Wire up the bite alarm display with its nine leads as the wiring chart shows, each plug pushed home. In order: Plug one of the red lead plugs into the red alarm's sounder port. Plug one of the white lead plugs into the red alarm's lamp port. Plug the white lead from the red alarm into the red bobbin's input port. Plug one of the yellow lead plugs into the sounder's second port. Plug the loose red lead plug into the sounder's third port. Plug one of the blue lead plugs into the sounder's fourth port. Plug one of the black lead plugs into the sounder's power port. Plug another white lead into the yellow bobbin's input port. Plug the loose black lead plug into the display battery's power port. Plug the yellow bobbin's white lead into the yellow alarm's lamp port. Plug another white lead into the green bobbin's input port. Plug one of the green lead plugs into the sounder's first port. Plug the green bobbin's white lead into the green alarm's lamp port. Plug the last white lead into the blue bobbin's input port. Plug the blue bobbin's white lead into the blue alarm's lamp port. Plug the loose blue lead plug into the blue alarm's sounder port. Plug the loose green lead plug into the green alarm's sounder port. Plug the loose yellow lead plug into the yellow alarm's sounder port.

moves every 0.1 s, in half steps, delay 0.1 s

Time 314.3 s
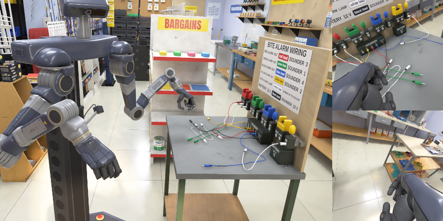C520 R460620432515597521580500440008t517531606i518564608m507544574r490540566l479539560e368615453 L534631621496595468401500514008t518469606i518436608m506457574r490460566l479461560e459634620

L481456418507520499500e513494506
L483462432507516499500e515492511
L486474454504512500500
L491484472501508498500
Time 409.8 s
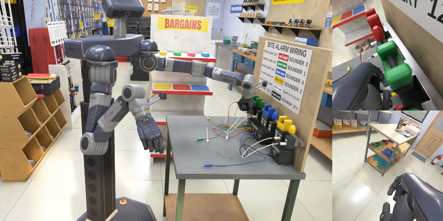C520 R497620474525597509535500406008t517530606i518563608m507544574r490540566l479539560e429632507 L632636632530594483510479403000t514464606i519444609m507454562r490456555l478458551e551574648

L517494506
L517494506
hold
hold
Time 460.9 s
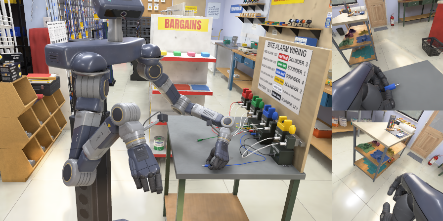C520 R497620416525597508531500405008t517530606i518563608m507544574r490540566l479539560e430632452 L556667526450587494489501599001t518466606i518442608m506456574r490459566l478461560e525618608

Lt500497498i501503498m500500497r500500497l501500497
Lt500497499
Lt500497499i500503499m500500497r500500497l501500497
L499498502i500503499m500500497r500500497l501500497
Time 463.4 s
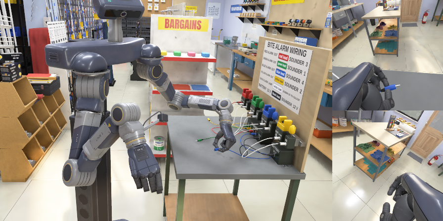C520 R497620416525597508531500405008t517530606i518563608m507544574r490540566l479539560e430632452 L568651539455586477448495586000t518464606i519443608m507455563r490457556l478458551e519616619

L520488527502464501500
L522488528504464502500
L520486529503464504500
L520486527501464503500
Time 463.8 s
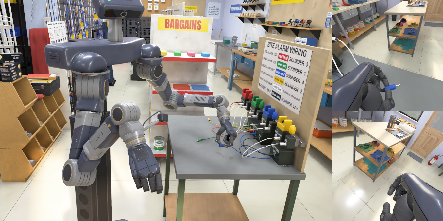C520 R497620416525597508531500405008t517530606i518563608m507544574r490540566l479539560e430632452 L573648545461586468427492568000t518464606i519443608m507455563r490457556l478458551e513616623

L520488527502464501500
L520488529504466502500
L520488529503466504500e487496509
L520488527503464504500e488498507
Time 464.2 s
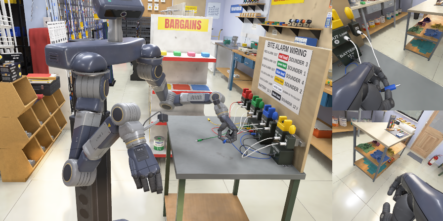C520 R497620416525597508531500405008t517530606i518563608m507544574r490540566l479539560e430632452 L578645551470586459411490545000t518464606i519443608m507455563r490457556l478458551e508618625

L520486527501464503500e489502506
L520486527501464503500
L520488527501464503500
L519488526500464504500
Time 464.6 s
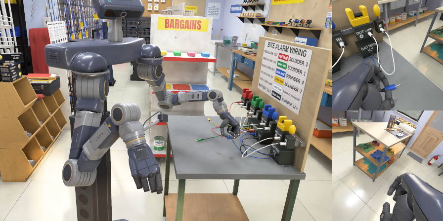C520 R497620416525597508531500405008t517530606i518563608m507544574r490540566l479539560e430632452 L584643556480586453403487519000t518464606i519443608m507455563r490457556l478458551e505618626

L518488528500464504500
L520488529501464503500
L520486527501464503500e503498499
L519486525500464504500e507498499
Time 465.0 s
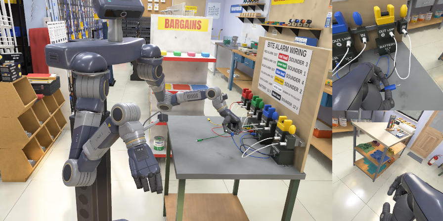C520 R497620416525597508531500405008t517530606i518563608m507544574r490540566l479539560e430632452 L589640563491585449402484491000t518464606i519443608m507455563r490457556l478458551e504619625

L519488526498464504500e508500497
L519488526499464502500
L519486526501464503500
L519488525498464504500
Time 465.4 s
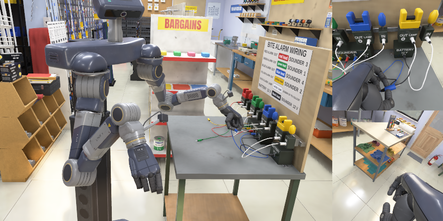C520 R497620416525597508531500405008t517530606i518563608m507544574r490540566l479539560e430632452 L594638568504585448409482464000t518464606i519443608m507455563r490457556l478458551e505619625

L520488527498464504500
L519488526498464504500
L519486526499464502500e521492497
L519488525499464502500e523490498
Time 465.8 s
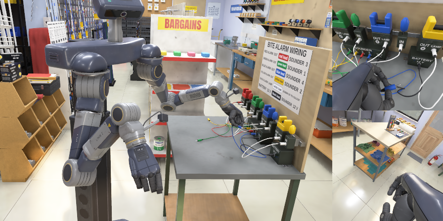C520 R497620416525597508531500405008t517530606i518563608m507544574r490540566l479539560e430632452 L600635574516585449423478440000t518464606i519443608m507455563r490457556l478458551e509619623

L519488525496464503500e527490495
L519486526496464503500
L519486525497464501500
L519488525499464502500
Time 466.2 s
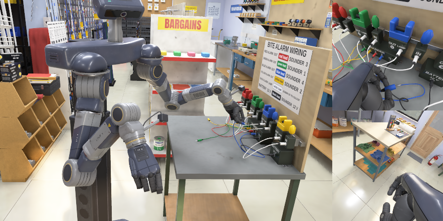C520 R497620416525597508531500405008t517530606i518563608m507544574r490540566l479539560e430632452 L605632580528584453443476422000t518464606i519443608m507455563r490457556l478458551e514617622

L519488525499464502500
L521488525497464501500
L525494527496464500500e531482490
L529500527496464500500
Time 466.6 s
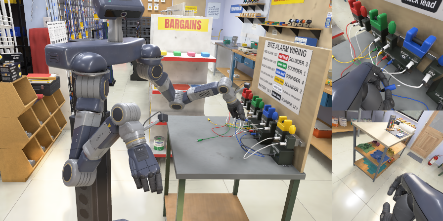C520 R497620416525597508531500405008t517530606i518563608m507544574r490540566l479539560e430632452 L610630586539583461467473410000t518464606i519443608m507455563r490457556l478458551e520615619

L537510530497464501500
L541516530497464501500
L542520528497468501500
L537520524498472499500t502489494i502511494m500500499l500500499
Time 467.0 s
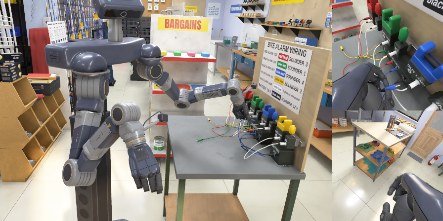C520 R497620416525597508531500405008t517530606i518563608m507544574r490540566l479539560e430632452 L620633593548583471493470405000t518464606i519443608m507455563r490457556l478458551e527611615

L526514519498480499500t502490495i501510495
L515508511498488499500t502488494i501512493
L506502505t502489494i499511493
Lt501491495i502508495
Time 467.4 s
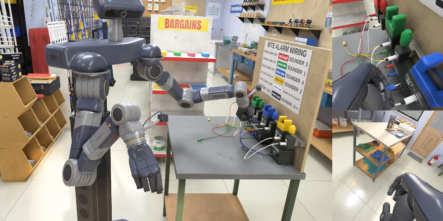C520 R497620416525597508531500405008t517530606i518563608m507544574r490540566l479539560e430632452 L625636596551583476505469405000t518464606i518444608m507455562r490457556l478458551e532609612

hold
hold
L500498500498500504500
L504498500497502507500
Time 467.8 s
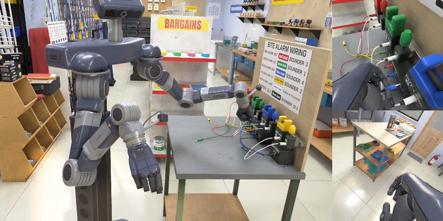C520 R497620416525597508531500405008t517530606i518563608m507544574r490540566l479539560e430632452 L626636596551583476505469405000t518464606i519443608m507455562r490457556l478458551e532609612

L509498500493504510500
L513498501491506514500e523472498
L511498501495504511500
L509498500497502505500
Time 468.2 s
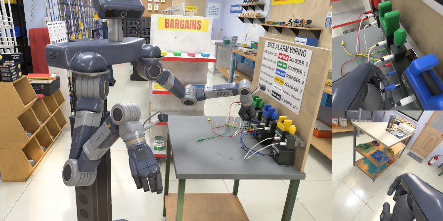C520 R497620416525597508531500405008t517530606i518563608m507544574r490540566l479539560e430632452 L628636596544585471505465406000t518464606i519443608m507455562r490457556l478458551e536605611

L508498502
L508498502
L509498500500498500500
L513498500499496502500
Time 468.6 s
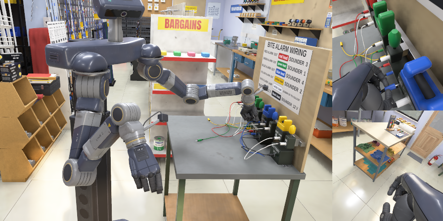C520 R497620416525597508531500405008t517530606i518563608m507544574r490540566l479539560e430632452 L630637596541586470506464407000t518464606i519443608m507455562r490457556l478458551e538603610

L517496501501496503500
L519496502502494501500t502490495i502511494
L515498500t503488493i503513492
L513498501t503486492i503514491
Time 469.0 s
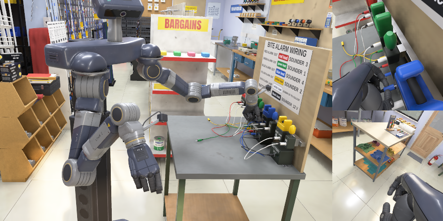C520 R497620416525597508531500405008t517530606i518563608m507544574r490540566l479539560e430632452 L633636597541587472510465407000t517464606i518443608m507455562r490457556l478458551e541600607

L510498502t504484491i504516489
L510498502t504482490i504517488
L512498503t505481489i504518487
L512498503
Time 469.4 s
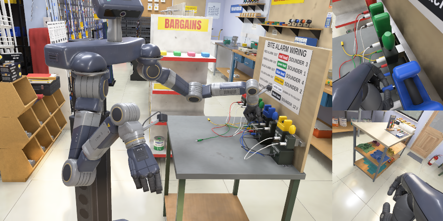C520 R497620416525597508531500405008t517530606i518563608m507544574r490540566l479539560e430632452 L634636596541587472510465407000t516464605i518443608m507455562r490457556l478458551e542599607

L513498501
L514496502
hold
L510498502
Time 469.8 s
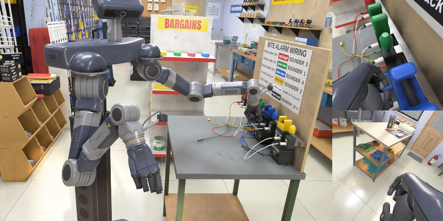C520 R497620416525597508531500405008t517530606i518563608m507544574r490540566l479539560e430632452 L635636597541587472510465407000t516464605i519443608m507455562r490457556l478458551e543598606

L510498502
hold
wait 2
L504498502
L495498502
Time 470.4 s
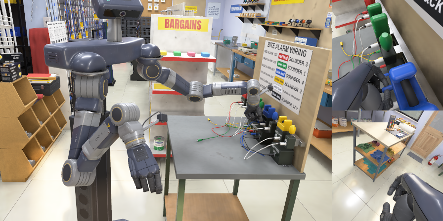C520 R497620416525597508531500405008t517530606i518563608m507544574r490540566l479539560e430632452 L635636597541587472510465407000t516464605i519443608m507455562r490457556l478458551e543598606

L493498501
hold
hold
hold
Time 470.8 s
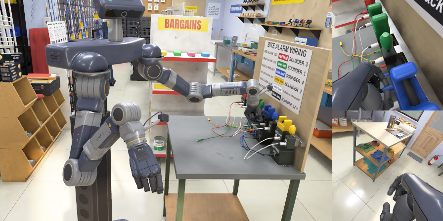C520 R497620416525597508531500405008t517530606i518563608m507544574r490540566l479539560e430632452 L635636597541587472510465407000t517464606i519443608m507455562r490457556l478458551e542599606

hold
hold
L497498501t503490495i502510494
Lt499500500i500501500
Lt500502500i500499500
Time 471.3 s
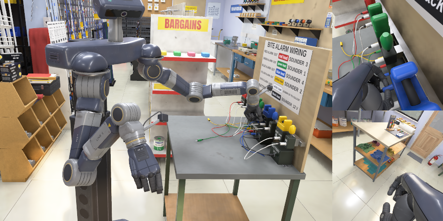C520 R497620416525597508531500405008t517530606i518563608m507544574r490540566l479539560e430632452 L635636597541587472510465407000t517464606i519443608m507455562r490457556l478458551e542599606

Lt499503500i499497500
Lt500504500i499496500
Lt500505501i499494499m500501503r500501502l500501501
Lt501503500m500501507r500500504l501502505
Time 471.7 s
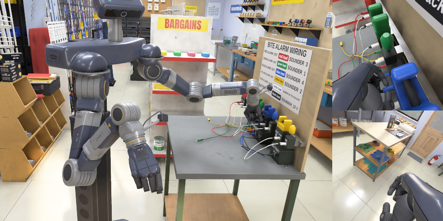C520 R497620416525597508531500405008t517530606i518563608m507544574r490540566l479539560e430632452 L635636597541587472510465407005t517468606i518440608m507455562r490457556l478458551e542599606

Lt501501500m500501509r500501504l501501504
Lr500503504l501502504
Lm500500505r500503504l501501504
Lr500501504l500501504
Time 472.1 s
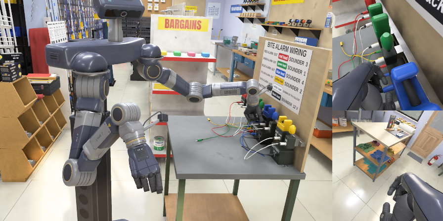C520 R497620416525597508531500405008t517530606i518563608m507544574r490540566l479539560e430632452 L635636597541587472510465407008t517470606i518436607m507457572r490459561l479461555e542599606

Li500501500r500499503l500499503
Lr500500502l500500502
L496494500r500500502
L489484499
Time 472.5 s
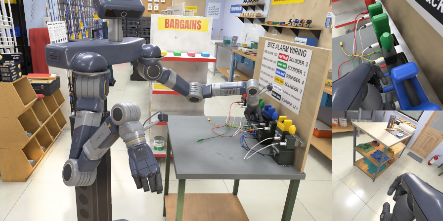C520 R497620416525597508531500405008t517530606i518563608m507544574r490540566l479539560e430632452 L635636597541587472510465407008t517470606i518437607m507457574r490460565l478461559e542599606

L478474499
L470472499500502500500
L462472500500508500500e484506525
L461476499502516501500
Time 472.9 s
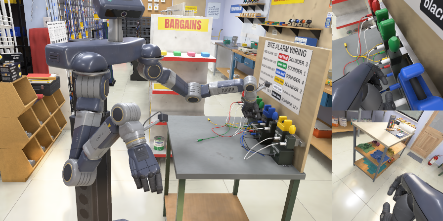C520 R497620416525597508531500405008t517530606i518563608m507544574r490540566l479539560e430632452 L631632596541587472509465407008t517470606i518437607m507457574r490460566l478461560e541600609

L462488500503524499500
L467500500503528499500
L471506502504532500500
L472510503505536498500
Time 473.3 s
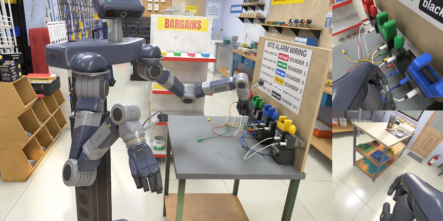C520 R497620416525597508531500405008t517530606i518563608m507544574r490540566l479539560e430632452 L622630596535587466491467406008t517470606i518437607m507457574r490460566l478461560e534604615

L474510503504536497500
L474510503504536497500e462516524
L472510503504536497500e462514524
L473510501504534497500e462518520
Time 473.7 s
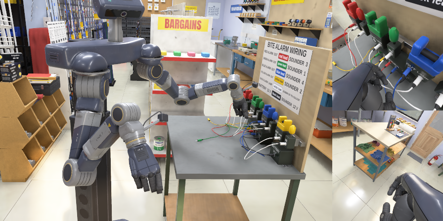C520 R497620416525597508531500405008t517530606i518563608m507544574r490540566l479539560e430632452 L616632597527588460464471411008t517470606i518437607m507457574r490460566l478461560e526608620

L473512501502534496500e462518515
L475512502503536495500e460516515
L473510501503536495500
L472510503502534496500
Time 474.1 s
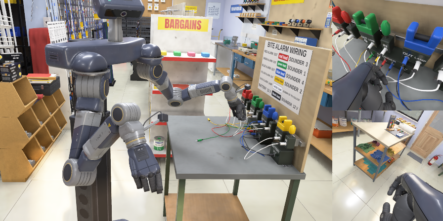C520 R497620416525597508531500405008t517530606i518563608m507544574r490540566l479539560e430632452 L611635597518588456441474424008t517470606i518437607m507457574r490460566l478461560e517612624

L474510503502534496500
L473510501503536495500
L473512501503536495500
L473512501500534496500e471506511
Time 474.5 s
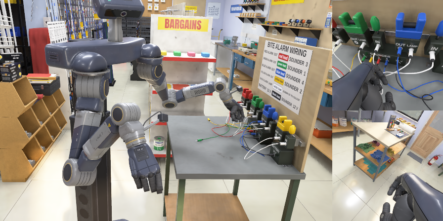C520 R497620416525597508531500405008t517530606i518563608m507544574r490540566l479539560e430632452 L605638597509588454422478442008t517470606i518437607m507457574r490460566l478461560e509615626

L473510501500534496500
L475510502500536496500
L475510502500536496500
L473510501500536496500
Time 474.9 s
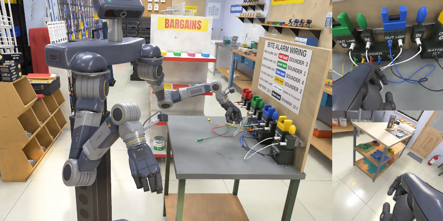C520 R497620416525597508531500405008t517530606i518563608m507544574r490540566l479539560e430632452 L599640597499588453408481465008t517470606i518437607m507457574r490460566l478461560e503617628

L473512501500536496500
L473512501498536495500
L473510501498536495500e486498507
L473510501498536495500e489496508
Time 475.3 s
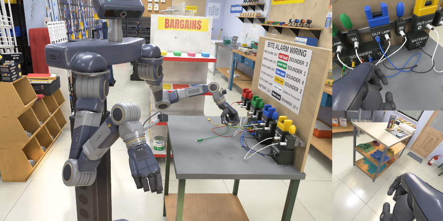C520 R497620416525597508531500405008t517530606i518563608m507544574r490540566l479539560e430632452 L593643597490588454402485492008t517470606i518437607m507457574r490460566l478461560e499618628

L473512501498534495500e493498506
L473512501497534496500
L473510501497536496500
L474510499498536495500
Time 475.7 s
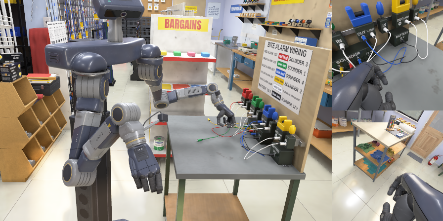C520 R497620416525597508531500405008t517530606i518563608m507544574r490540566l479539560e430632452 L587646597481588456403488519008t517470606i518437607m507457574r490460566l478461560e497618629

L474510499497536496500
L473510501497536496500
L473512501497536496500
L472512498496536498500
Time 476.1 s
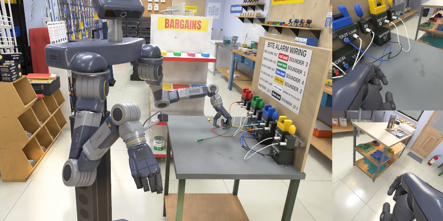C520 R497620416525597508531500405008t517530606i518563608m507544574r490540566l479539560e430632452 L581649597472588461411492545008t517470606i518437607m507457574r490460566l478461560e498617630

L472510498495536497500
L471510500495536497500e513488506
L470512499496534498500e512486508
L465512499496534498500
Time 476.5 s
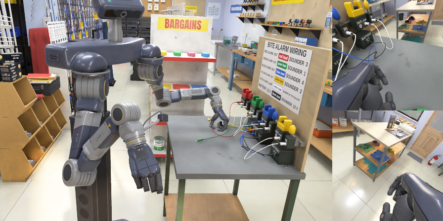C520 R497620416525597508531500405008t517530606i518563608m507544574r490540566l479539560e430632452 L575651597464587467427495568008t517470606i518437607m507457574r490460566l478461560e500616630

L458512500496536498500
L456510499496534498500
L456510499496530500500
L462508500496524500500
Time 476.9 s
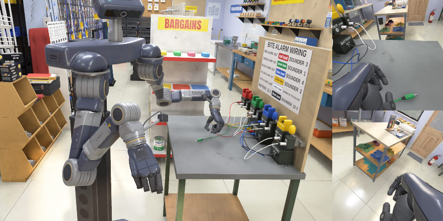C520 R497620416525597508531500405008t517530606i518563608m507544574r490540566l479539560e430632452 L566654598458587475447499585008t517470606i518437607m507457574r490460566l478461560e501615631

L474504499498516499500
L485502500500508500500
hold
hold
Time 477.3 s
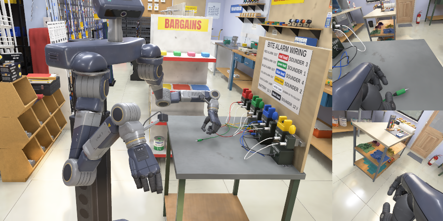C520 R497620416525597508531500405008t517530606i518563608m507544574r490540566l479539560e430632452 L561655598455587478456500590008t517470606i518437607m507457574r490460566l478461560e500615631

L498498499
hold
L495504497
L485514495500498500500
L477526492500496500500
L471536486500494500500
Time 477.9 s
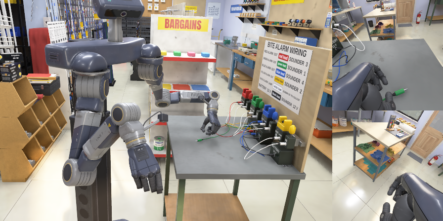C520 R497620416525597508531500405008t517530606i518563608m507544574r490540566l479539560e430632452 L560657597455587478456500590008t517470606i518437607m507457574r490460566l478461560e498616630

L473538487e470520488
L483532494500498500500e482510492
L493522497e492506494
L496516498
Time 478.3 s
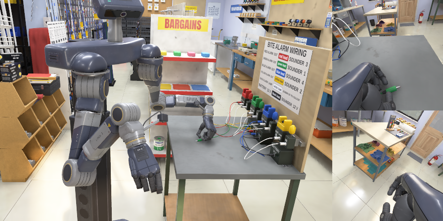C520 R497620416525597508531500405008t517530606i518563608m507544574r490540566l479539560e430632452 L555665595456586477453500588008t517470606i518437607m507457574r490460566l478461560e492621627

L497510501
hold
hold
Lt500496501i500503501
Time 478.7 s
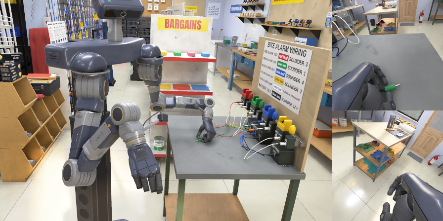C520 R497620416525597508531500405008t517530606i518563608m507544574r490540566l479539560e430632452 L555667595456586477453500588008t518470606i518437607m507457574r490460566l478461560e492621627

Li500504501
Li500504500
Lt499497500i500505500
Li500505500
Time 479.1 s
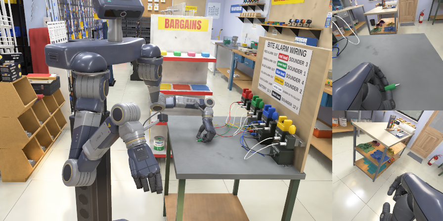C520 R497620416525597508531500405008t517530606i518563608m507544574r490540566l479539560e430632452 L555667595456587477453500588003t518466607i518440608m507457574r490460566l478461560e492621627

Lt499499500i500500501
Lt499500499i500501499r500500499
Lt500498498i501502498m500500497r500500497l501500497
hold
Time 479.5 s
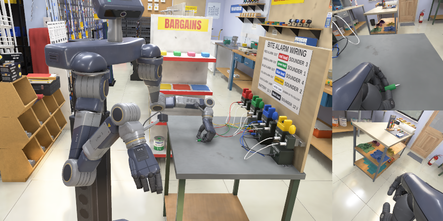C520 R497620416525597508531500405008t517530606i518563608m507544574r490540566l479539560e430632452 L555667595456587477453500588001t518466606i518442608m507457574r490460566l479461560e492621627

Lt500497499i500504499m500500497r500500497
Li500504499m500500497r500500497l501500497
L498494499
L497486501m500500497r500500497
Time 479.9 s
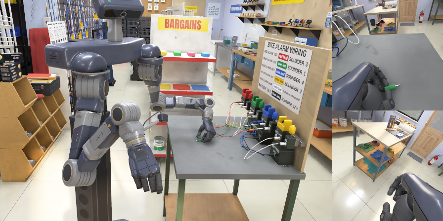C520 R497620416525597508531500405008t517530606i518563608m507544574r490540566l479539560e430632452 L555667595456586477453500588001t518466606i519443607m507456569r490460562l479461556e492621627

L497478501m500500497l500499498
L498472499t500498499i500502499r500499498l500499499
L498468499
L499468502m500500501r499499500l500499501
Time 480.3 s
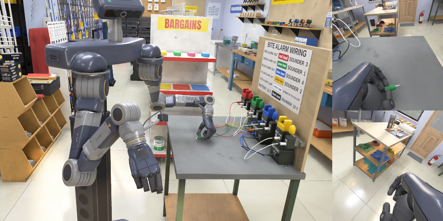C520 R497620416525597508531500405008t517530606i518563608m507544574r490540566l479539560e430632452 L555662595456587477453500588001t518466606i519443607m507456566r490459559l479460554e492621627

L499480502r499499501
L498494499
hold
hold
L505494504500496500500t501497499m500500501
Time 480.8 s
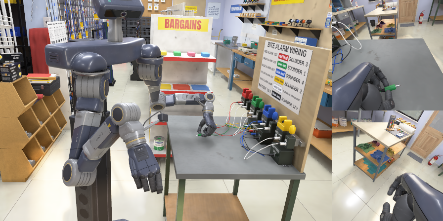C520 R497620416525597508531500405008t517530606i518563608m507544574r490540566l479539560e430632452 L555659595456587477453500588001t518466606i518443608m507456567r490458560l479460555e492620628

L511488510500490500500t501494497i501505497
L521482516502482501500t502490496i502508496m500499498r500500498l500500499
L531478523502474501500t501491496m500500497r500499497l500499498
L536476528502470501500i501508496e501488512
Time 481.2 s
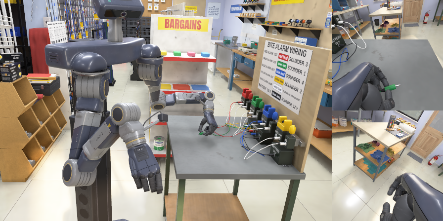C520 R497620416525597508531500405008t517530606i518563608m507544574r490540566l479539560e430632452 L558657597457586474446499584000t518465606i519443607m507456567r490458560l479459554e493619629

L536476528504466502500m500499497r500499498l500499498e499488513
L531478528505464503500r500499498
L527480523503462504500
L523482522501462503500
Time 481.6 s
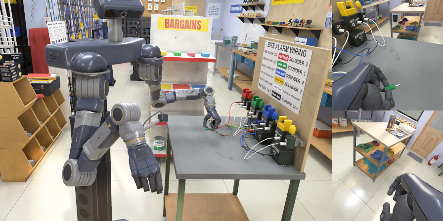C520 R497620416525597508531500405008t517530606i518563608m507544574r490540566l479539560e430632452 L566652602463587466427496568000t518464606i519443607m507455563r490457557l478458552e493617631

L524484520504464502500e493518481
L524484520504464502500e501528470
L522486519503464504500t501491495i502509495l500500499e504528467
L521486521502464505500t501492496e509526467
